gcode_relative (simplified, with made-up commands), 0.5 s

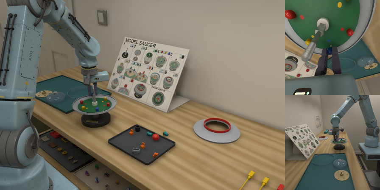R 468 190 106, 0 0 -100, -87 50 1, 12. Base. Camera -133 -666 552, 67 62 -41, 68 -74 0

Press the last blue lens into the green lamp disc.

G91 G1 X-2.8 Y1.2 Z-1.6 A0.0 B0.0 C0.0 S0.0
